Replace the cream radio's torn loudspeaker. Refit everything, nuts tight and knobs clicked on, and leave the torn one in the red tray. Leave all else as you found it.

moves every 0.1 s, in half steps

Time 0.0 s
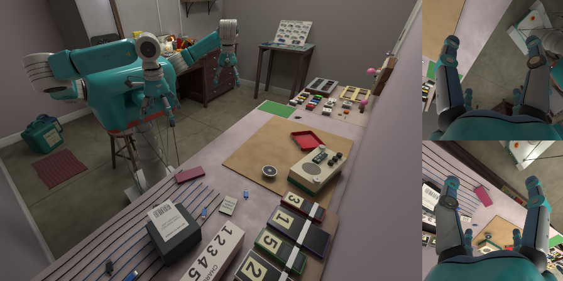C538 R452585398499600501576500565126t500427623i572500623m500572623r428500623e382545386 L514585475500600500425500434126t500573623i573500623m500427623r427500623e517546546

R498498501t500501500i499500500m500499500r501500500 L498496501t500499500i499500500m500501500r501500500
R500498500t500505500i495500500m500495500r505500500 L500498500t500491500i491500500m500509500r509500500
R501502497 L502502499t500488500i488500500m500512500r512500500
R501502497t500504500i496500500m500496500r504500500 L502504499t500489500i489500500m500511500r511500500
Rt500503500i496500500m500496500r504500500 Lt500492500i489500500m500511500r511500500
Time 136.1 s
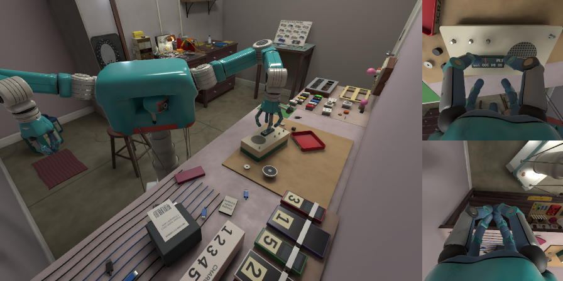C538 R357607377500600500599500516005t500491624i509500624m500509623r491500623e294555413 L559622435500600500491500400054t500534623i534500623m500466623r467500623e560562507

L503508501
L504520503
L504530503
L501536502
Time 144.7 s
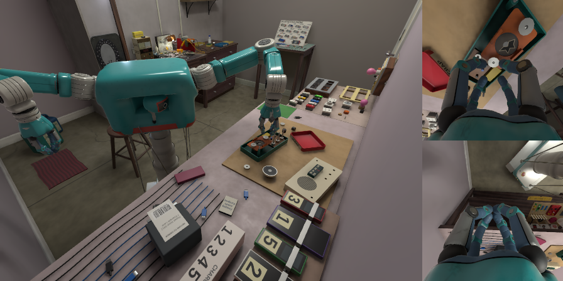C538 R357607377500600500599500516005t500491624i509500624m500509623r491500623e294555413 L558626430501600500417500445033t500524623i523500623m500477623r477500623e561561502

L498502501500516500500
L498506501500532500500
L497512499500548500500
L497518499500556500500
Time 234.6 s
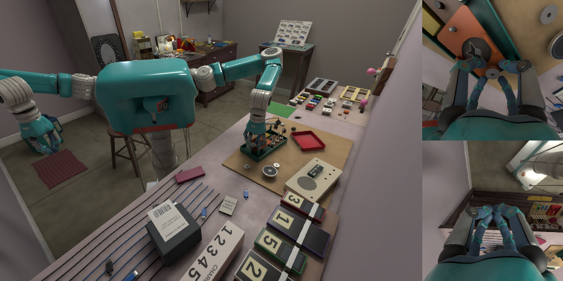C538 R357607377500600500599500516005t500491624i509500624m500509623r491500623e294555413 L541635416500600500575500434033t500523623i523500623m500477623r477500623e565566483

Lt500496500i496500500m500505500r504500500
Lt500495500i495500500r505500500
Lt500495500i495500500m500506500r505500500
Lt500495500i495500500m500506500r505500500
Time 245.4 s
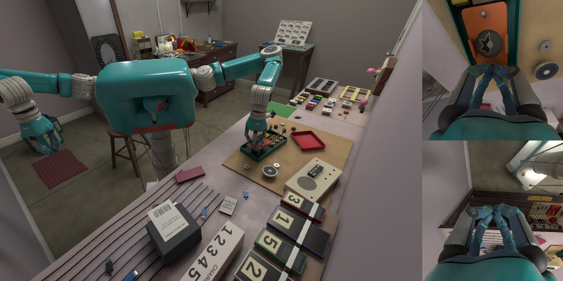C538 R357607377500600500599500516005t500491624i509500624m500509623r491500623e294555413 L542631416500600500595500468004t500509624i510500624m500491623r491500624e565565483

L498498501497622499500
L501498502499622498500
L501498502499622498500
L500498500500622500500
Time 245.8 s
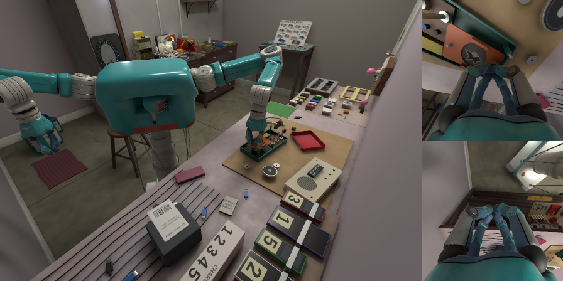C538 R357607377500600500599500516005t500491624i509500624m500509623r491500623e294555413 L541632416500600500533500406005t500509624i509500624m500491623r490500623e565565484

L498496501500620500500
L498498501497620499500
L500498500497622499500e498494501
L501498502499622498500
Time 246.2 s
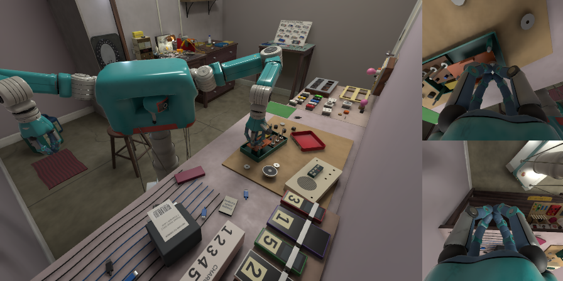C538 R357607377500600500599500516005t500491624i509500624m500509623r491500623e294555413 L541632416500600500447500415005t500509624i509500624m500491623r490500623e565565484

L501496502500620500500
L499498503500620500500
L500498500498622501500
L500498500497622499500
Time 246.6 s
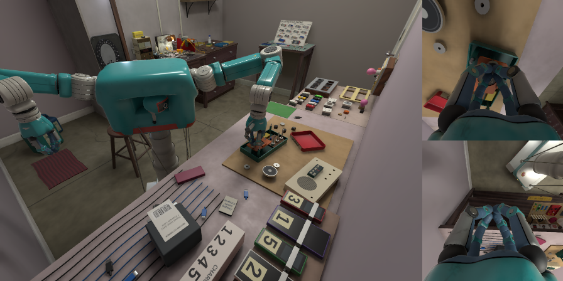C538 R357607377500600500599500516005t500491624i509500624m500509623r491500623e294555413 L541631416499600500401499488005t500509624i509500624m500491623r490500623e565565484

L501498502499622498500
L499498503499622498500
L498498501500622500500
L500498500500622500500
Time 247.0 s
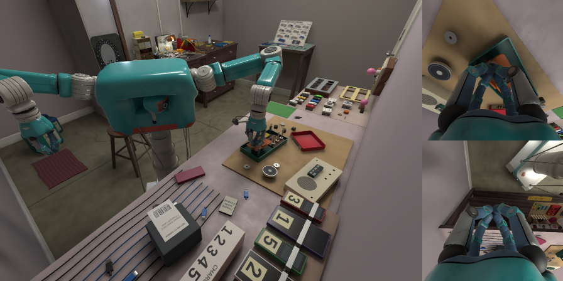C538 R357607377500600500599500516005t500491624i509500624m500509623r491500623e294555413 L541631416500600500429500571005t500509624i509500624m500491623r490500623e565565484

L500498500499620498500
L499498503497620499500e498494501
L499498503498614501500
L500496500500572500500
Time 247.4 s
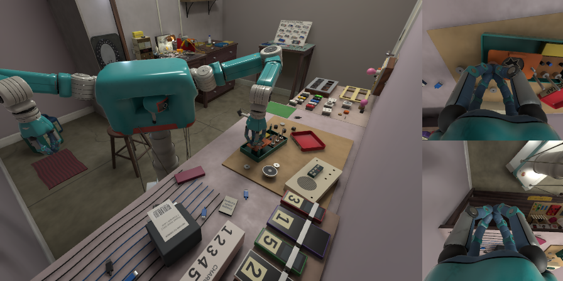C538 R357607377500600500599500516005t500491624i509500624m500509623r491500623e294555413 L541631416499600499509501600005t500509624i509500624m500491623r490500623e565565484

hold
L500498500500504500500
hold
hold
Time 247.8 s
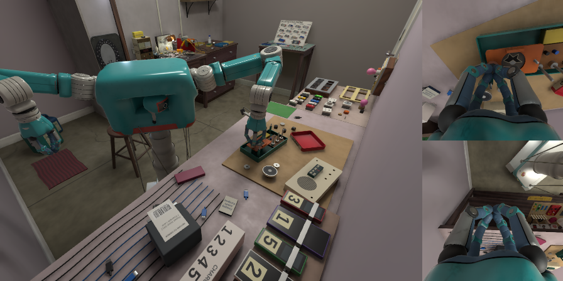C538 R357607377500600500599500516005t500491624i509500624m500509623r491500623e294555413 L541631416499600500521500598005t500509624i509500624m500491623r490500623e565565483

L501508502
L499518503500492500500
L499514503500450500500
L498514501501406502500t500501500
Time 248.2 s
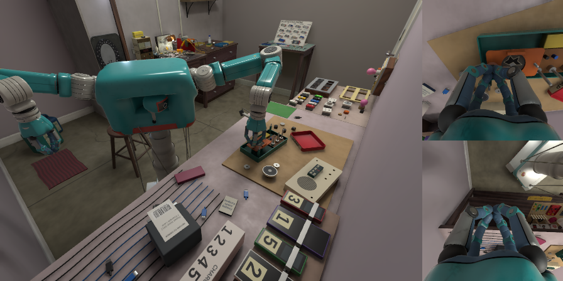C538 R357607378500600500599500516005t500491624i509500624m500509623r491500623e294555413 L541632416500600499506501600003t500508623i509500623m500491623r490500623e565565483

L500512500503382501500
L498512501503378501500
L501512502501378502500t500502501r500500501
L501512502501376502500i501500501
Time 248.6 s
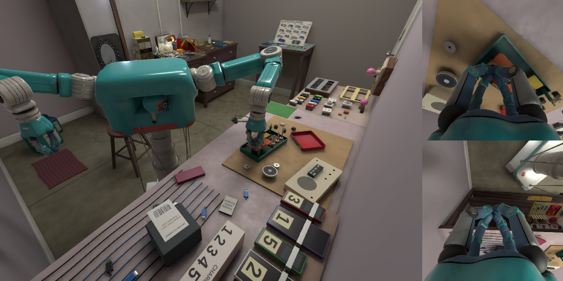C538 R357607378500600500599500516005t500491624i509500624m500509623r491500623e294555413 L541632416500600499428501569004t500508623i508500623m500491623r490500623e565566483

L501512502501376502500m500500501
L501512502503376501500t500502501r500500501
L501512502503378501500t500503501i502500501
L499512503501378502500m500499501e498496496
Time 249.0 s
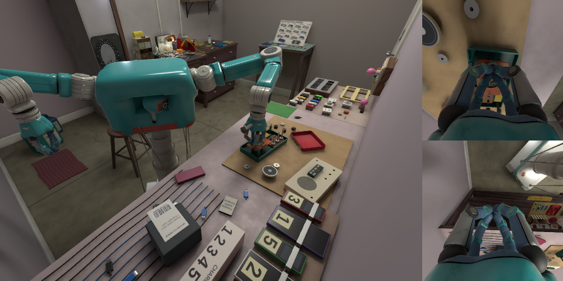C538 R357607378500600500599500516005t500491624i509500624m500509623r491500623e294555413 L541632416500600500401500486004t500509623i508500623m500491623r491500623e565566483

L499512503501376502500
L501512502502376504500
L501512502502378504500
L499512503503378501500
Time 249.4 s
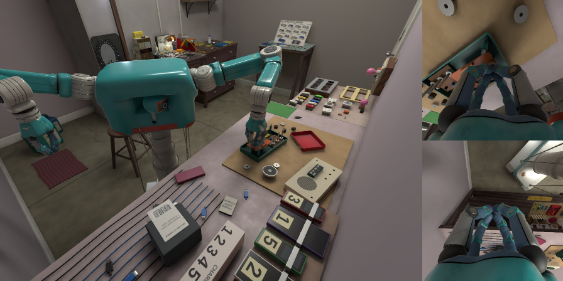C538 R357607378500600500599500516005t500491624i509500624m500509623r491500623e294555413 L541632416500600499449499414005t500510623i509500623m500491623r491500623e565565483

L499512503503376501500t500501501m500498501
L499512503501376502500
L501512502501378502500i503500501
L502512504503378501500t500501501r499500501
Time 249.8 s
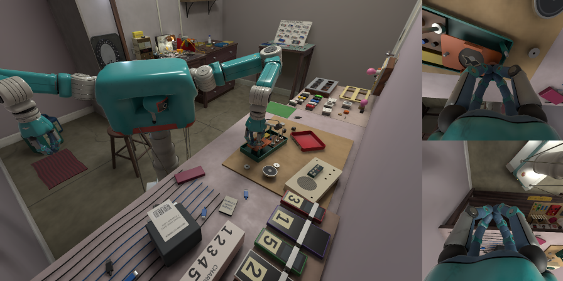C538 R357607378500600500599500516005t500491624i509500624m500509623r491500623e294555413 L541632416500600499536499407005t500510623i509500623m500491623r491500623e565565483

L502512504504376503500
L500512504504376503500
L500512504503376501500t500501501
L500512504503378501500m500498501
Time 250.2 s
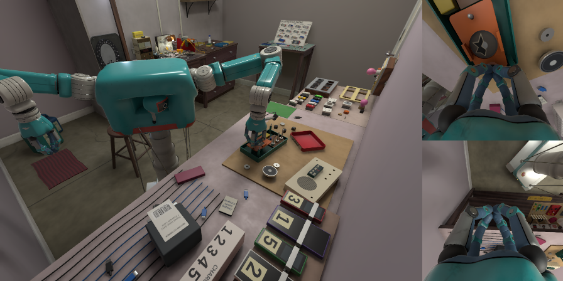C538 R357607378500600500599500516005t500491624i509500624m500509623r491500623e294555413 L541632416500600499596499471004t500509623i509500623m500491623r491500623e565565483

L500512504504378503500e500498496
L500512504504376503500e500496496
L499512503502376504500r498500501
L499512503502386504500
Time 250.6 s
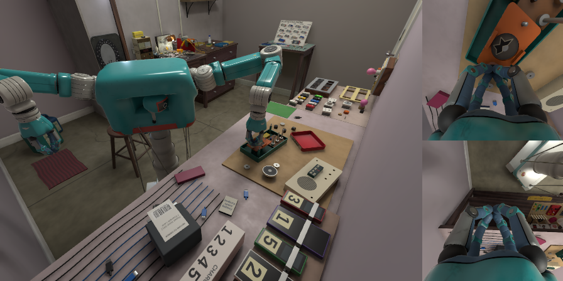C538 R357607378500600500599500516005t500491624i509500624m500509623r491500623e294555413 L541632416500600499582500557004t500509623i510500623m500491623r491500623e565564483

L499512503501428502500m500498501
L499512503503472501500
hold
hold
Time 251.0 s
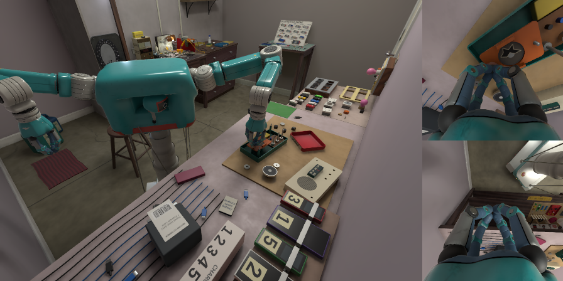C538 R357607378500600500599500516005t500491624i509500624m500509623r491500623e294555413 L542632416500600500560500580004t500509623i510500623m500491623r491500623e565565483

L499502503r497500501
L499494503501506502500i501500501
L499492503500538500500i501500501m500498501
L498492501498572501500i499500500m500499500r499500500
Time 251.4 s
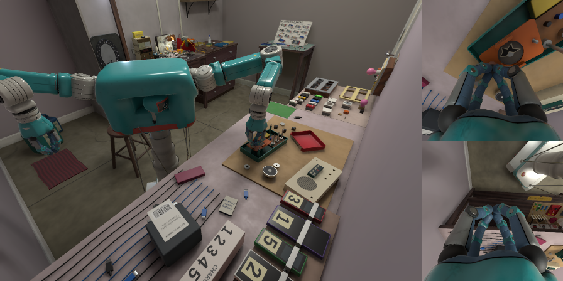C538 R357607377500600500599500516005t500491624i509500624m500509623r491500623e294555413 L541632416500600500569500572007t500510624i511500624m500489624r489500624e565565483

L498496501498590501500t500499499m500501499r501500499
L501498502499594498500i498500499
L501498502499594498500
L500496500500586500500m500501500r501500500
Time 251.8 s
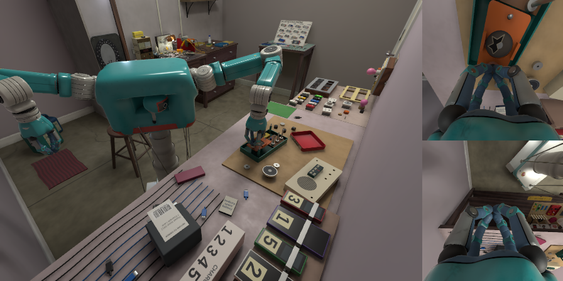C538 R357607377500600500599500516005t500491624i509500624m500509623r491500623e294555413 L541631416500600500598500521005t500509623i510500623m500490623r490500623e565565484

L500498500500554500500
hold
hold
hold
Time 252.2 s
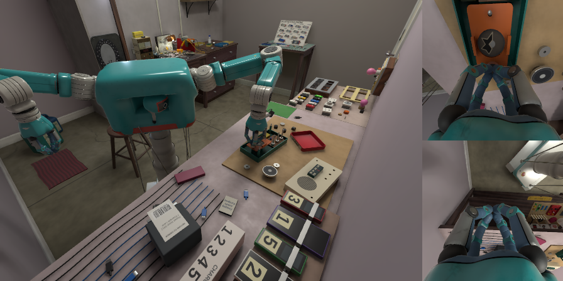C538 R357607377500600500599500516005t500491624i509500624m500509623r491500623e294555413 L541631416500600500599500489005t500509623i509500623m500491623r491500623e565565483

L499498503500518500500t500509500i508500500m500492500r492500500
L499498503500536500500t500514500i514500500m500486500r486500500
L501498502500542500500
L500500500498542501500
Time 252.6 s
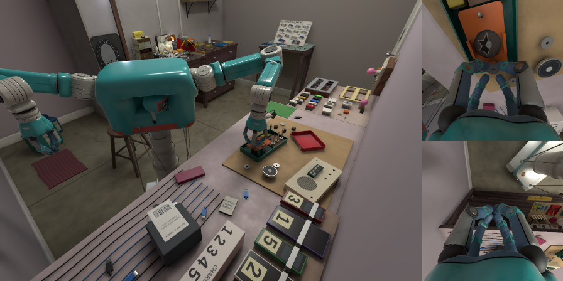C538 R357607377500600500599500516005t500491624i509500624m500509623r491500623e294555413 L541632416500600500595500468026t500521623i519500623m500481623r481500623e565565483

L498502501498542501500
L498504501499540498500
L501508502499538498500
L501512502500536500500
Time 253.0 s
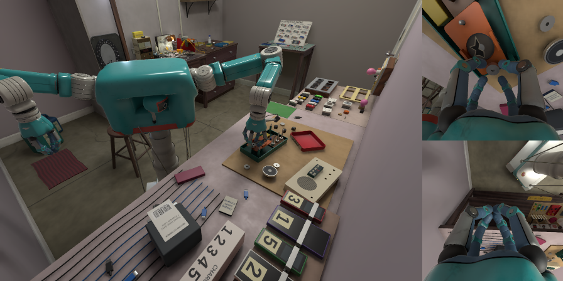C538 R357607377500600500599500516005t500491624i509500624m500509623r491500623e294555413 L541633416500600500581500441032t500523623i523500623m500477623r477500623e565565483

L501512502500522500500
L498508501
L498502501
hold
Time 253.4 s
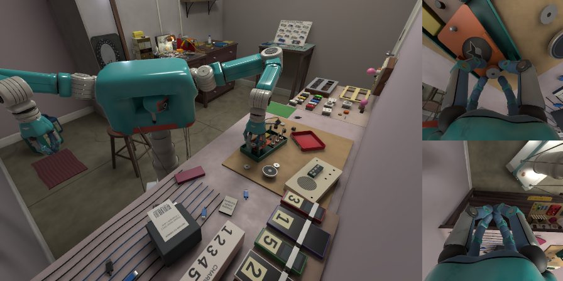C538 R357607377500600500599500516005t500491624i509500624m500509623r491500623e294555413 L541635416500600500575500434032t500523623i523500623m500477623r477500623e565566483

hold
Lt500495500i495500500m500505500r505500500
hold
Lt500495500i495500500m500505500r505500500
Lt500495500i494500500m500506500r506500500
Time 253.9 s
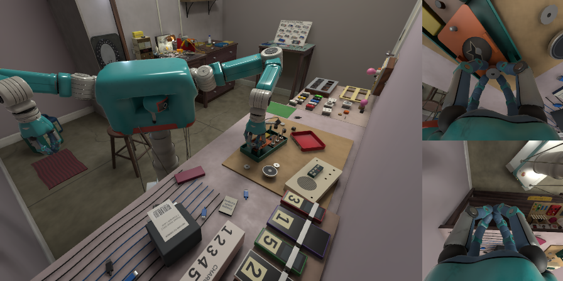C538 R357607377500600500599500516005t500491624i509500624m500509623r491500623e294555413 L541635416500600500575500434023t500518623i519500623m500481623r481500623e565566483

Lt500497500i496500500m500504500r504500500
Lt500493497i490500495m500511495r511500495
Lt500487493i482500489m500519489r519500489
Lt500484490i477500485m500524485r524500485
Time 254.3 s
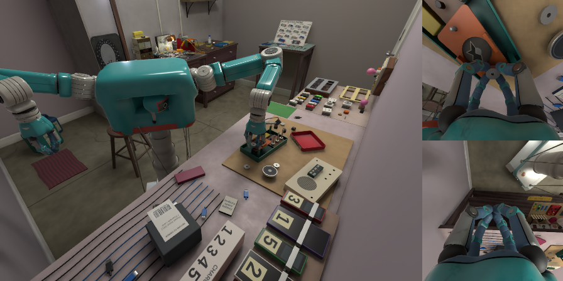C538 R357607377500600500599500516005t500491624i509500624m500509623r491500623e294555413 L541635416500600500575500434017t500516623i515500622m500485623r484500623e565566483

L500498500500498500500t500487493i482500490m500519489r519500489
L500498500500492500500m500518489
L499498503500468500500
L499498503500432500500t500488493
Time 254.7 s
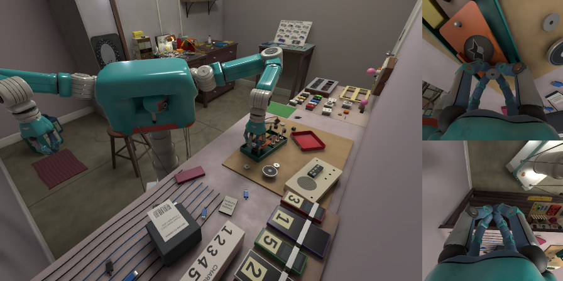C538 R357607377500600500599500516005t500491624i509500624m500509623r491500623e294555413 L541635416500600500585500448017t500516622i515500622m500485622r484500623e565566483

L500498500500408500500
L500498500501400502500t500487492m500519489r520500488e498496496
L501498502501420502500t500485491i479500487m500521487r522500486
L499496503500456500500t500483490i477500485m500524485r525500484
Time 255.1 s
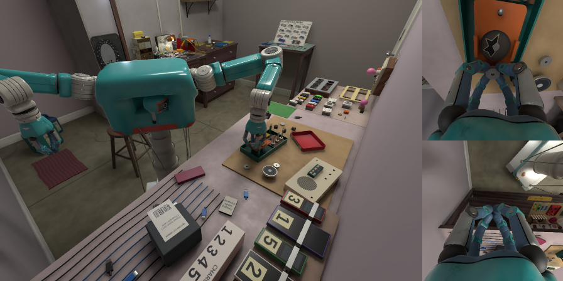C538 R357607377500600500599500516005t500491624i509500624m500509623r491500623e294555413 L541635416500600500600500507017t500515622i515500622m500485622r484500622e565566483

L499496503500484500500t500485491i479500487m500522487r522500486
L500498500500496500500t500488494i483500491m500517491r518500490
Lm500517490
hold
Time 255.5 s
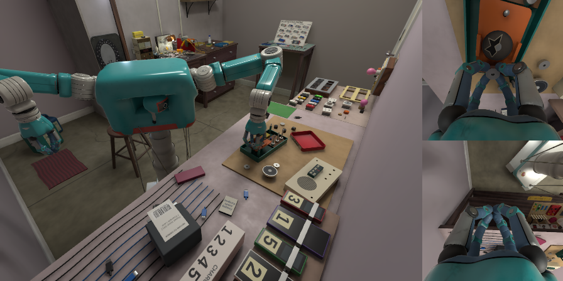C538 R357607377500600500599500516005t500491624i509500624m500509623r491500623e294555413 L541635416500600500599500511017t500516622i515500622m500485622r484500622e565566483

L499496503
L499492503
L501488502
L501486502
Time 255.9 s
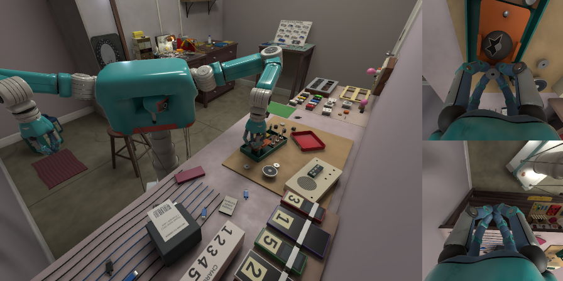C538 R357607377500600500599500516005t500491624i509500624m500509623r491500623e294555413 L541634416500600500599500511017t500516622i515500622m500485622r484500622e565565483

L500490500
L500494500
hold
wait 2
L499488503
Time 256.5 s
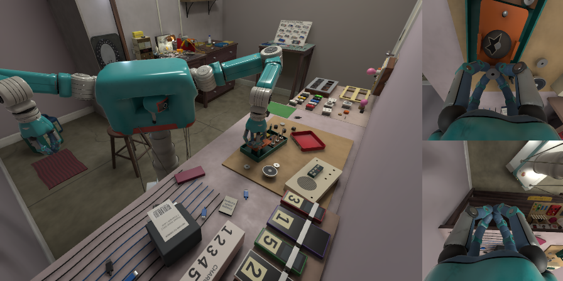C538 R357607377500600500599500516005t500491624i509500624m500509623r491500623e294555413 L541633416500600500599500511017t500516622i515500622m500485622r484500622e565565483

L498476501
L497464499500508500500
L494458497500520500500
L486466490500542500500
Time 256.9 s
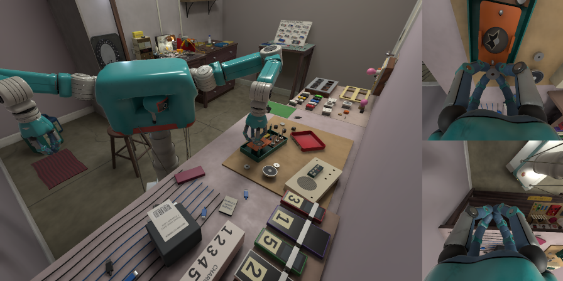C538 R357607377500600500599500516005t500491624i509500624m500509623r491500623e294555413 L541628416500600500600500507017t500516622i515500622m500485622r484500622e564564484

L478480484500564500500
L474490480499580498500t500487493i483501491m500517491r518501489
L470494477499590498500i483501491r518501489
L467498476500594500500i483501491r518501489e500508462
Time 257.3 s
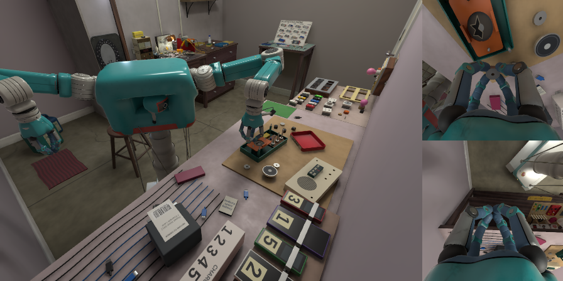C538 R357607377500600500599500516005t500491624i509500624m500509623r491500623e294555413 L535624411500600500587500450017t500516622i515500622m500485622r484500622e565566477

L467504476498594501500i483501491r518501490e498508461
L468514478498594501500t500485492i481501489m500520489r521501488e498514462
L468528478499592498500t500484491i478501487m500522487r523501486e497518459
L471542479497586499500t500482489i476501484m500525484r526501483
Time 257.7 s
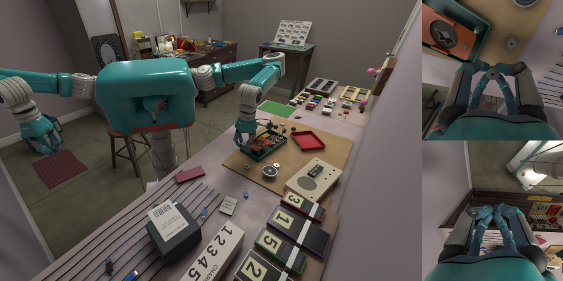C538 R357607377500600500599500516005t500491624i509500624m500509623r491500623e294555413 L529628406500600500534500406017t500515622i515500622m500485622r484500622e564568469

L472554481498578501500t500484490i479501487m500521487r522501486
L481560490500556500500t500483490i477501486m500523486r524501485
L490562494500532500500t500488493i484502491m500517490r518502490
L495552498498514501500i484502491r518502490
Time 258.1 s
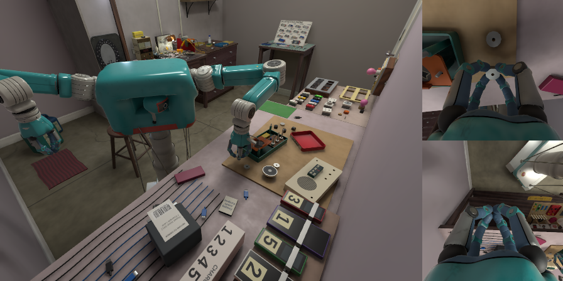C538 R357607377500600500599500516005t500491624i509500624m500509623r491500623e294555413 L524641403500600500492500400017t500515622i515500622m500485622r484500622e564575462

L498538501i484502491r518502490
L499522503i483502491m500517491r518502490
L499510503i483502491r518502490
Li483502491r518502490
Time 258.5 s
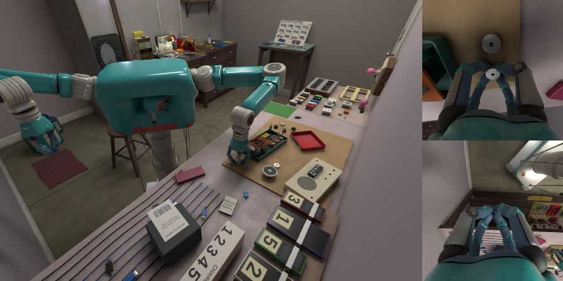C538 R357607377500600500599500516005t500491624i509500624m500509623r491500623e294555413 L524647403500600499490499400017t500516622i515500622m500485622r484500622e564577461

L500504500t500486492i481502489m500520489r521502488
Lt500484491i478502487m500522487r523502486
Lt500482489i476502485m500525485r525502484
Lt500486492i481501489m500519489r520501488
L498502501t500495498i493500497m500507497r507500497
L498500501t500501500i501500500m500499500r499500500
Lt500502500i502500500m500498500r498500500
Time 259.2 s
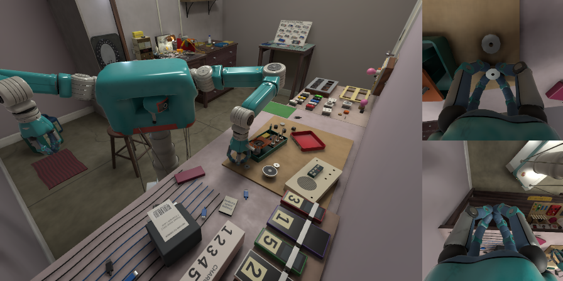C538 R357607377500600500599500516005t500491624i509500624m500509623r491500623e294555413 L524647403500600499490499400019t500516622i516500622m500484622r483500622e564577461

L501498502t500503500i503500500m500497500r497500500
Lt500503500i504500500m500497500r497500500
L501496502t500503500m500497500
L499488503m500497500r498500500
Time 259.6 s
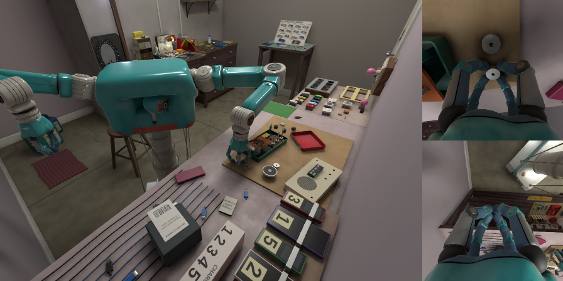C538 R357607377500600500599500516005t500491624i509500624m500509623r491500623e294555413 L524647403499600500490500400025t500520622i519500622m500481622r480500622e564577461

L500476500t500501500
L501458502t500501501i502500501m500498501r498500501
L502444504t500502501i502500501m500498501
L508432511i502500501m500498501r498500501
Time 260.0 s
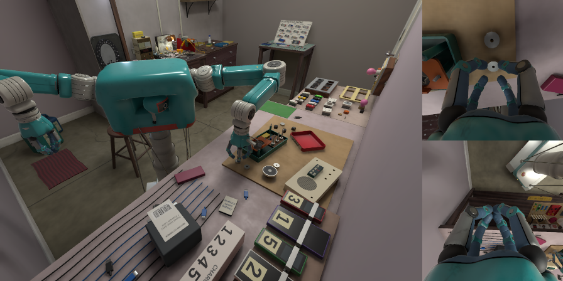C538 R357607377500600500599500516005t500491624i509500624m500509623r491500623e294555413 L524639403499600499490499400029t500522623i521500623m500478622r478500623e564574463

L519428524502500499500
L533432541t500501500i501500500
L545446556i501500500r499500500
L554466569500498500500
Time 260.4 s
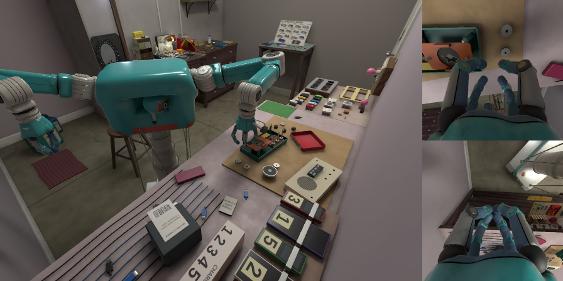C538 R357607377500600500599500516005t500491624i509500624m500509623r491500623e294555413 L531626411500600500490500400032t500523623i522500623m500478623r477500623e565567475

L559486575
L555502571
L547508559
L532510540500498500500
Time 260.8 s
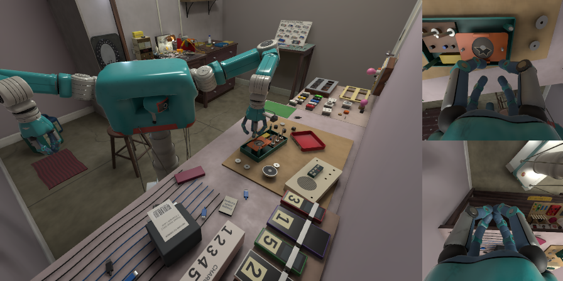C538 R357607377500600500599500516005t500491624i509500624m500509623r491500623e294555413 L542625426500600500491500400032t500523623i523500623m500477623r477500623e562560494

L516510521
L506506508
hold
hold
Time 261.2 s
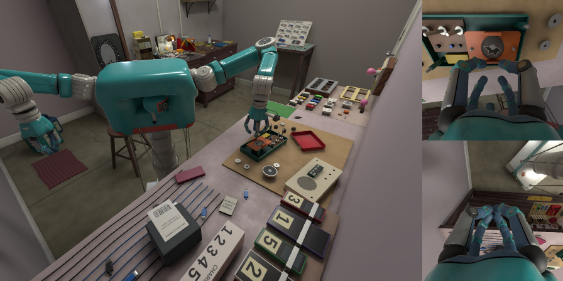C538 R357607377500600500599500516005t500491624i509500624m500509623r491500623e294555413 L545627428499600500492500400032t500523623i523500623m500477623r477500623e561559498

hold
hold
L498508501t500495500i495500500m500504500r505500500
L498520501
L501530502t500495500m500505500r505500500
